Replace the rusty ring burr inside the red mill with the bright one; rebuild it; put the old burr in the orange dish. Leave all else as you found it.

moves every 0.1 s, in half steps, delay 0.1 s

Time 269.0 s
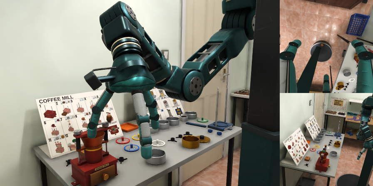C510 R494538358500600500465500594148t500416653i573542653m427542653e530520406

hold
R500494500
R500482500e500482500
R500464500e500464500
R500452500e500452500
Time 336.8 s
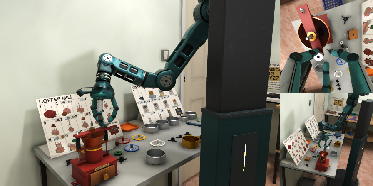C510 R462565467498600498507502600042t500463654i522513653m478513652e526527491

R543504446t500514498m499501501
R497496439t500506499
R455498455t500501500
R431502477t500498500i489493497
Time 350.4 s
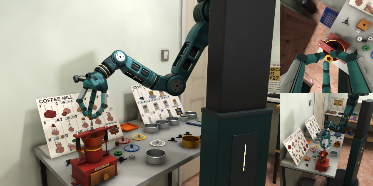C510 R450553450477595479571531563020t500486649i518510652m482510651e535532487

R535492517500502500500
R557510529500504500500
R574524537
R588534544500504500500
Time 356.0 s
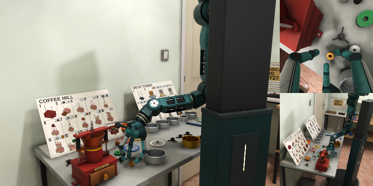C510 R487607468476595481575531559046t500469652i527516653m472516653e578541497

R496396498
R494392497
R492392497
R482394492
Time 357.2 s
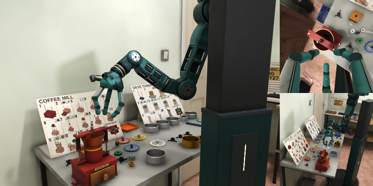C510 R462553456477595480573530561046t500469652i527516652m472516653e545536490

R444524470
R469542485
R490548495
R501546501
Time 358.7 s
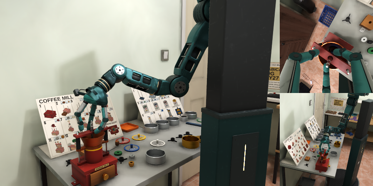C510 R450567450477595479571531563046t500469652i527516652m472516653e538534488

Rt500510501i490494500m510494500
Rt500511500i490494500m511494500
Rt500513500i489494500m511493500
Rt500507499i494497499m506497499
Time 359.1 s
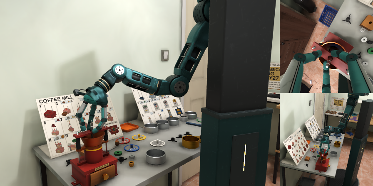C510 R450567450477595479571531563027t500479653i519511653m481511653e538534488

Rt500504498i493496497m508496496
Rt500506497i489494495m511494494
Rt500506497i488493494m512493494
Rt500506498i487493494m513492494
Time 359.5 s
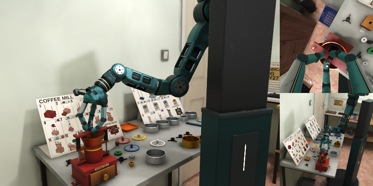C510 R450567450477595479571531563019t500487650i517510653m482510653e538534488

Rt500504498i486492493m515492493
Ri485491492m516491492
Rt500503499i484491492m517490492
R500494500t500503499i483490491m518490491
R500486500t500503499i482489490m519489490
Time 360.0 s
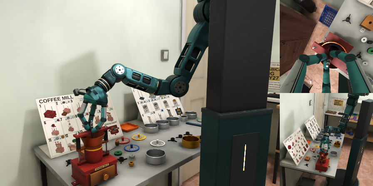C510 R450567450477595479571531563016t500492648i517510653m482510653e538534488

R500468500t500502499m519489489
R500452500i481489489
R500440500
R501440499
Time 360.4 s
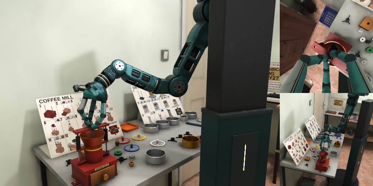C510 R450561450477595479571531563014t500495647i518510653m483510654e537533487

R506448500
R514462500
R532480502
R551496501
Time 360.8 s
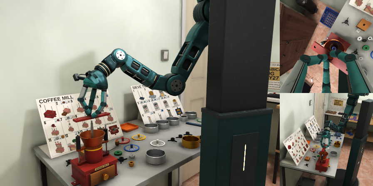C510 R451552450477595479571531563014t500495647i518510653m483510654e534532487

R568508502
R576516502
R574534502
R566552500501498499500
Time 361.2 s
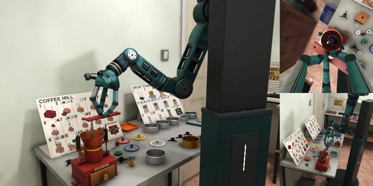C510 R464552450477595479571531563014t500495647i518510653m483510654e545536488

R568568502
R569578503500498500500
R565588502500496500500
R559596502
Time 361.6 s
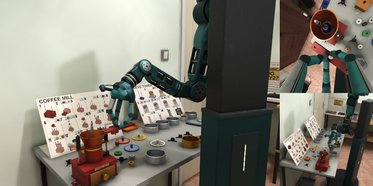C510 R478565450477595479570531564014t500495647i518510653m483510654e562541492

R551600501500498500500
R542602501500498500500
R528600501
R517598500500498500500
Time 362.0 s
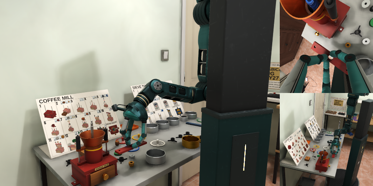C510 R488583450477595479569531565014t500495647i518510653m483510654e576541497

R508586500
R504574502
R500556500
R500542500
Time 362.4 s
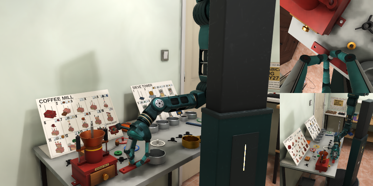C510 R491604450478595479568531566014t500495647i518510653m483510654e577541497

R500528500
R501520501
R501510501
R500504500
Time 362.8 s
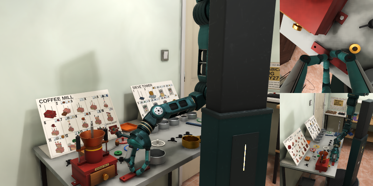C510 R491612451478595479568531566014t500495647i518510653m483510654e575542497

hold
hold
hold
hold
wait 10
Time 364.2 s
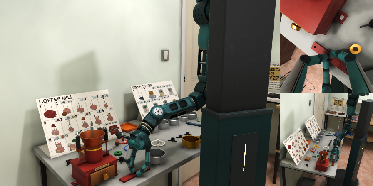C510 R491612451478595479568531566014t500495647i518510653m483510654e575542496

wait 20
Rt500498501i483490491m517490491
Rt500488503i494496495m506496495
Rt500478505i505503498m494503498
Rt500477504i509505499m490506499
Ri511506500m489506500
R500496500i507504501m493504501
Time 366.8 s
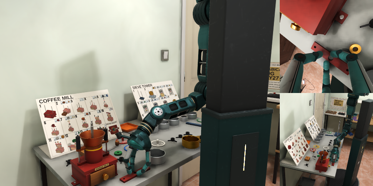C510 R491612451478595479568531566025t500480651i519511651m482511652e575542496

R500484500
R500470500
R500464500
R500468500
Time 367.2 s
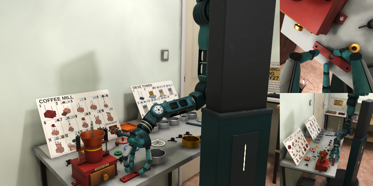C510 R491610450478595479568531566046t500469652i527516652m473516653e575541497

R500480500
hold
R500498500
hold
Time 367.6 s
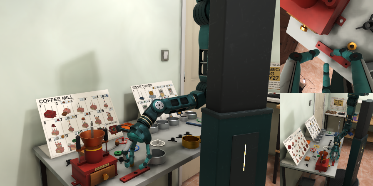C510 R491605451478595479568531566046t500469652i527516652m473516653e577541497

R500496500t500502500i498499500m503498500
R500482500t500504500i493496500m505497500
R497462500501500499500i495497500
R493434498504500496500t500504500i496498500m505497500
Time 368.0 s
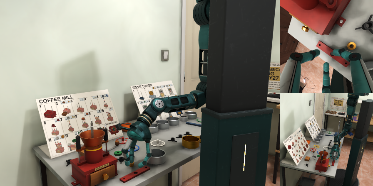C510 R491602451478595479568531566040t500472652i524514652m476514653e577541497

R485410495507500493500t500504500i496498500m505497500
R472398494507500490500t500504500
R459398492507502490500t500501500i499499500m502499499
R445400489509502492500t500504499i494497498m506496498
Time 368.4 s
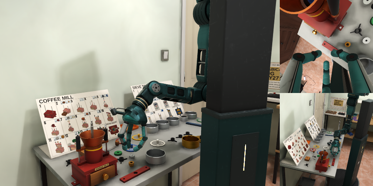C510 R487584450482597483570525567029t500476652i520512652m481511653e572542496

R440404486509502492500t500501500i499499500m501500500
R433408484507502490500t500503499i496498498m504498498
R428414485507504490500t500507498i491495496m508495496
R416424483510504490500t500500501i501501501m498501501
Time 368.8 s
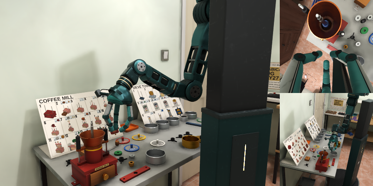C510 R476566448487598488572518567024t500478652i517510652m483510652e553539488

R407440480510502490500
R396464477509500492500
R392490479507502493500
R402524480507502493500
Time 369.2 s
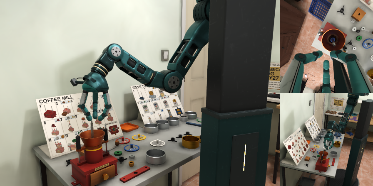C510 R454554443495600495574507567025t500479653i518510652m482510652e529527479

R417554482507500493500
R448570489504500496500
R475570496501500499500
R493562498
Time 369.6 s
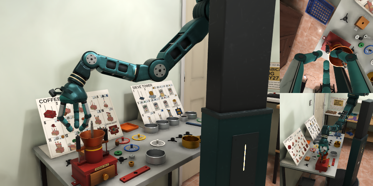C510 R440562440500600500575500566026t500478653i518511653m482511652e515515475

R499546501
R503534500
R501526501
hold
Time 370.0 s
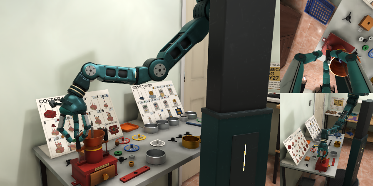C510 R439573441500600500575500566026t500478653i518511653m482511653e514514475

R500504500
hold
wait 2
R500500500
hold
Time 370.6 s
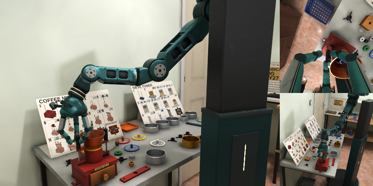C510 R439574440500600500575500567026t500478653i518511653m482511653e515515475

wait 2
Rt500505500i496497500m504497500
hold
Rt500506500i495497500m505497500
Rt500505500i495497500m505497500
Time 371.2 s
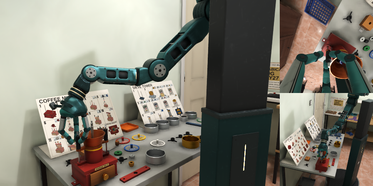C510 R439574440500600500575500567020t500482653i516509653m484509653e515515475

Rt500505500i499500500m501500500
Rt500505500m500500499
Rt500505500i500500499
Rt500505500
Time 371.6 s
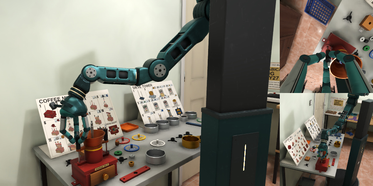C510 R439574441500600500575500566014t500489653i515509653m485509653e515515475

Rt500505500
Rt500502499i497498499m503498499
Rt500504497i492495496m508496496
Rt500507495i487493493m513493493
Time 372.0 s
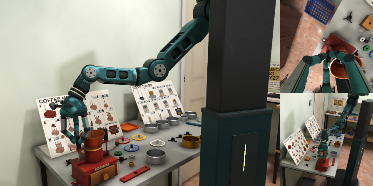C510 R439574440500600500575500567011t500492653i515508653m485509653e515515475

Rt500508495i487493493m514492493
hold
Rt500506497m512493494
hold
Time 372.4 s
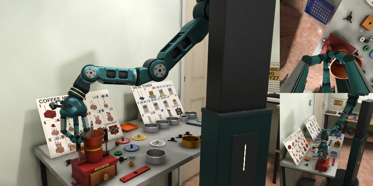C510 R439574440500600500575500567008t500494651i513508652m486508652e515515475

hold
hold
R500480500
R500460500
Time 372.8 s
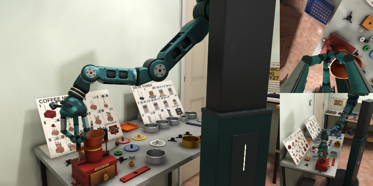C510 R439574440500600500575500567008t500494651i513508652m486508652e515515475

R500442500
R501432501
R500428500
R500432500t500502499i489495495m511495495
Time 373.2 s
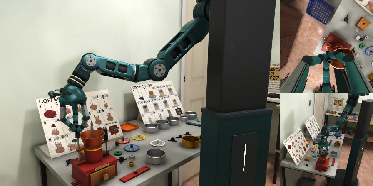C510 R439562440500600500575501567007t500495651i513507652m486508652e514514475

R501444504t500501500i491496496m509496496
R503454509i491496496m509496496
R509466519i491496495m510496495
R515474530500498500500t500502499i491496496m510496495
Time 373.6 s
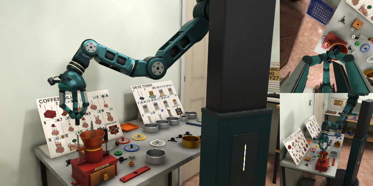C510 R440550442500600500575501567008t500494651i513508652m486508652e513513474

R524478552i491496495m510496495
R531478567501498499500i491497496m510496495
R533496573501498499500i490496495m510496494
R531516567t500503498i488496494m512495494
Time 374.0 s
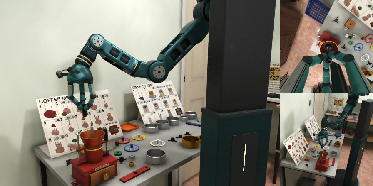C510 R444546451500600500574500567008t500495651i513508652m486508652e515517479

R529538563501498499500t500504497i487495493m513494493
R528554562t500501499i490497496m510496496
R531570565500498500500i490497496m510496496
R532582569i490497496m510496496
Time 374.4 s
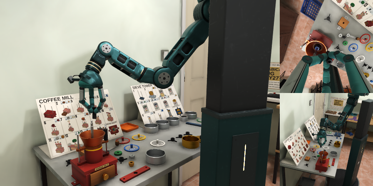C510 R451555466500600500573500568007t500495651i513507652m486508652e522524487

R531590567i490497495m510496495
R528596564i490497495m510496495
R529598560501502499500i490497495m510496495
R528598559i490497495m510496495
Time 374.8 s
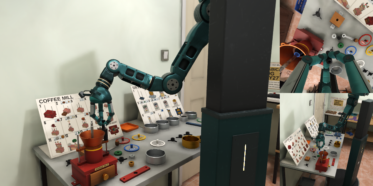C510 R457574480500600500573500569008t500494651i513508652m486508652e533532494

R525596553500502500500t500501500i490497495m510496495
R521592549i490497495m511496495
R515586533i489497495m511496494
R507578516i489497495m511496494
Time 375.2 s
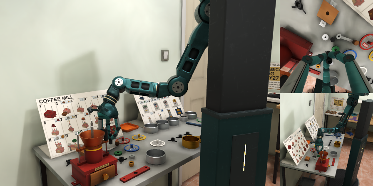C510 R462593490500600500574500568008t500494651i513508652m486508652e541535498

R504564504t500503498i488496494m512495493
R500546500t500504498i487495493m513495493
R500532500t500502499i488496494m512496494
R500524500t500499500i489497495m510497495
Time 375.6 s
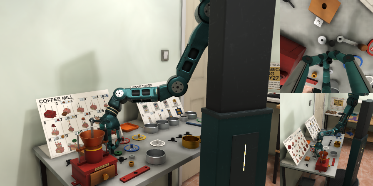C510 R463606491500600500574500568007t500495651i513507652m487508651e541535498

Ri489497495m510497495
R500504500t500501500i489497495m511496495
Rt500501500i490497495m511496495
Ri490497495m511496495
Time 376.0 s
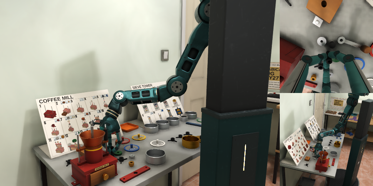C510 R463608492500600500574500568008t500494651i513507652m486508651e540535499

Ri489497495m511496495
Ri489497495m511496495
Ri489497495m511496495
Ri489497495m511496495
Ri489497495m511496495
Ri489497495m511496495
Ri492498496m508497496
Ri497499499m503499499
Rt500499500i501500500m499500500
Rt500498500i501501500m499501500
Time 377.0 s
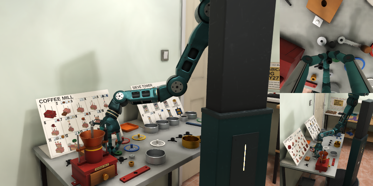C510 R463608491500600500574500568009t500494651i514508652m486508652e540535499

Rt500497500i501501500m498501500
Rt500497500i502501500m498501500
R500496500t500492501i505503500m495503500
R500484500t500488501i506504500m494504500
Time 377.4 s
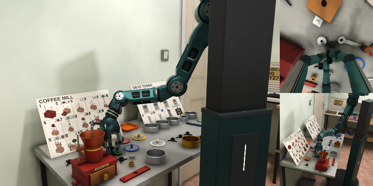C510 R463608491500600500574500568014t500491651i516509652m484509652e540535499

R500470500t500489501i504502500m496503500
R500458500i501501500m499501500
R501452499i499499500m501499500
R502442493500498500500t500499500m502499500
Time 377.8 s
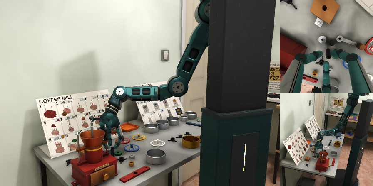C510 R463601491500600500574500568029t500479653i520512652m479512652e541535498

R499430484500496500500
R499414470500490500500
R500402459500484500500
R501396452499478499500
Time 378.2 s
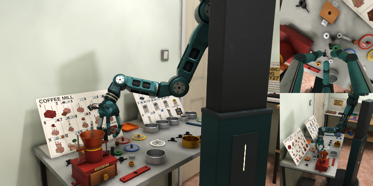C510 R463586487499600500570500571027t500478653i519511652m481511652e542536497

R501396452500472497500
R500402453500466497500
R501414458500462500500
R501442463499462499500
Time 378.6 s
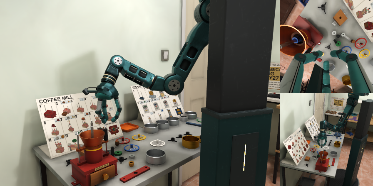C510 R463565477500600500553500585027t500478653i519511652m481511652e535533495

R502472468499460499500
R502490468499460499500
R502498470500460500500
R502500470500460500500
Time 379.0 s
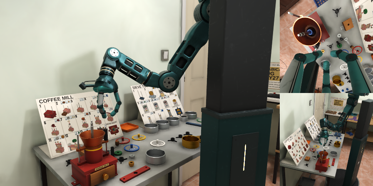C510 R464559470500600500527500596027t500478653i519511652m481511652e529529493

R502502473500460500500
R504508475499462499500
R503518477499462499500
R502538482500468500500
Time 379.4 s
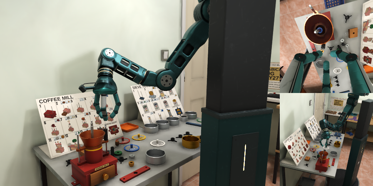C510 R464560465500600500499500600027t500478653i519511652m481511652e526527490

R502554490500478500500
R502556496500486500500
R500544500500492500500
R500532500
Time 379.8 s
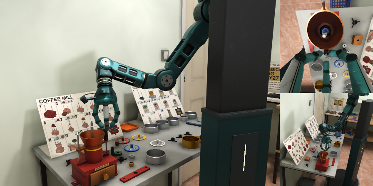C510 R464570463500600500484500599027t500478653i519511652m481511652e525527489

R501522501
R500512500
R500504500
hold
